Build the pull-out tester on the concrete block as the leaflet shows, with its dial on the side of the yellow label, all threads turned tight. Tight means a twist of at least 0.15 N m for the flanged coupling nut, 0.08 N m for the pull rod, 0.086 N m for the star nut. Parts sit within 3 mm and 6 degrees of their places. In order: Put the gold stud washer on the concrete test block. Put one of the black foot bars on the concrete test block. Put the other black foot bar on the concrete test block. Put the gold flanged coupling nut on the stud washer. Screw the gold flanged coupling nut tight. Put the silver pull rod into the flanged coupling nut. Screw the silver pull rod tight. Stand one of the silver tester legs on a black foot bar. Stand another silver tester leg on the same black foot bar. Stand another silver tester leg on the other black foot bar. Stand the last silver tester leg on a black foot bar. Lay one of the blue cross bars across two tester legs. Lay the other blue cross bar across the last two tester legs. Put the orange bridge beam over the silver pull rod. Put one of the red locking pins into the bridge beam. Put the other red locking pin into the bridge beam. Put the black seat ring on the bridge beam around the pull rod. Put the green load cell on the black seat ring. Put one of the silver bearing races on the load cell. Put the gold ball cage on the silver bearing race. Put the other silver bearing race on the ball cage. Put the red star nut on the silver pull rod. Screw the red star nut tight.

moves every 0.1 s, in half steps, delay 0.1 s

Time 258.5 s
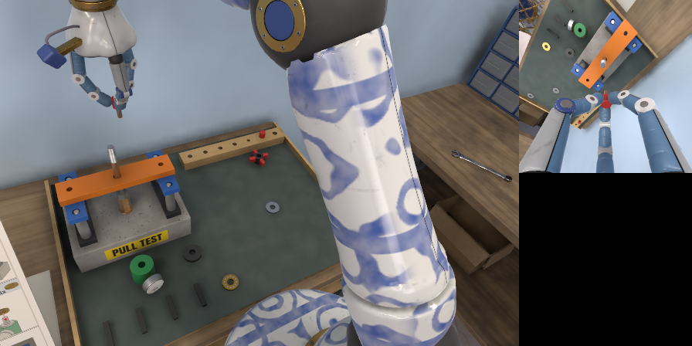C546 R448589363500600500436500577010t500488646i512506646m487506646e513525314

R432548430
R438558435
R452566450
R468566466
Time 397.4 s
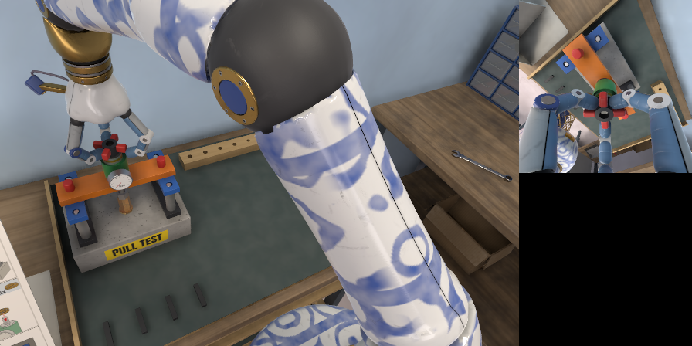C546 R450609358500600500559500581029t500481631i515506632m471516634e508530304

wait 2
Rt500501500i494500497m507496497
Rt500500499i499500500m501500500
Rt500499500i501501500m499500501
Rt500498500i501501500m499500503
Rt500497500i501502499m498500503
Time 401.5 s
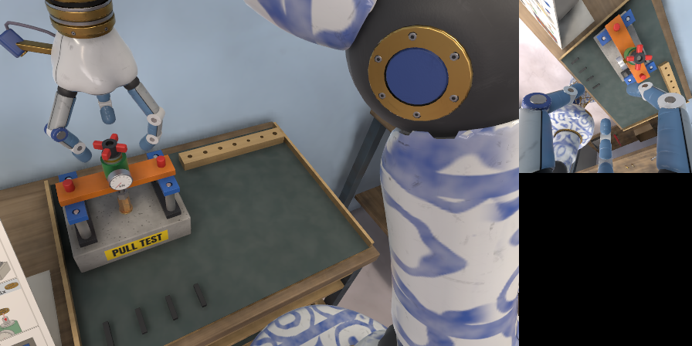C546 R461581338500600500559500581070t500457646i537521645m463522646e526515289

hold
hold
hold
hold
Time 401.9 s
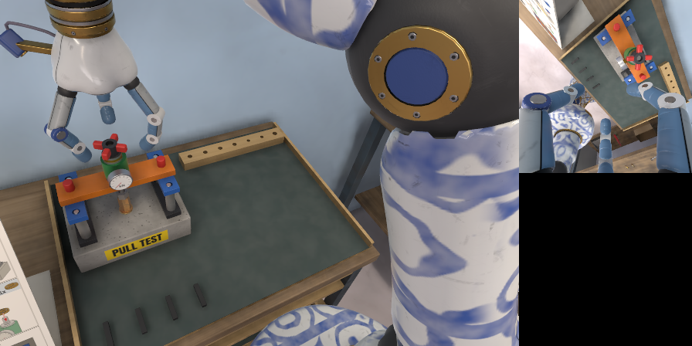C546 R461581338500600500559500581070t500457646i537521645m463522646e526515289

done
